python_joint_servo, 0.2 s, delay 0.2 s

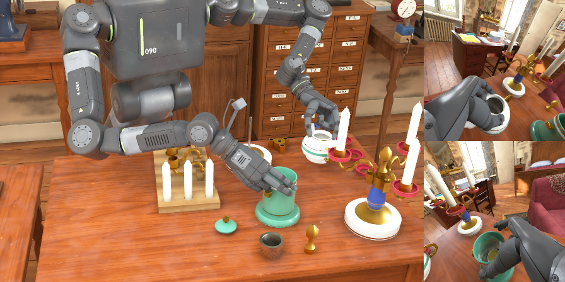R joints 46 14 -49 88 -147 50 -109, 559 87 118, 5 73 -68, 100 -5 1, 96, tips 15 -11 123, 24 105 125, 7 105 125, -10 40 66, -21 39 59. L joints 52 78 -78 130 2 -55 153, 459 305 133, 61 -50 -62, -63 -77 1, 31, tips 14 -16 124, 13 -80 125, 6 -44 63, -10 -41 57, -22 -40 52. Torso joints 285. Camera 1418 -587 856, -75 43 -51, 49 87 1
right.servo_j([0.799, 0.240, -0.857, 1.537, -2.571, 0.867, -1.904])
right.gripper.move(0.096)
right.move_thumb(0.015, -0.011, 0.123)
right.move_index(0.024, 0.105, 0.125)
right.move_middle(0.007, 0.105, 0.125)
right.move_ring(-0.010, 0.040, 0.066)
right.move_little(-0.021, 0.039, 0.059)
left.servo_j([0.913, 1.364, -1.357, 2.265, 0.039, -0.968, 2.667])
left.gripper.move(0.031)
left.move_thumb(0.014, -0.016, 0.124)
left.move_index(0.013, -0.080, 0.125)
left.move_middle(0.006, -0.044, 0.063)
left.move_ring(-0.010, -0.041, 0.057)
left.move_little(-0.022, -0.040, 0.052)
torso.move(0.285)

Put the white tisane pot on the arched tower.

right.servo_j([0.850, 0.309, -0.810, 1.547, -2.461, 0.884, -1.945])
right.move_ring(-0.010, 0.040, 0.065)
left.servo_j([1.127, 1.290, -1.323, 2.444, 0.296, -1.199, 2.520])
left.gripper.move(0.016)
left.move_thumb(0.016, -0.045, 0.117)
left.move_index(0.018, -0.050, 0.118)
left.move_middle(0.006, -0.045, 0.063)
left.move_ring(-0.010, -0.043, 0.056)
left.move_little(-0.022, -0.041, 0.051)
torso.move(0.284)
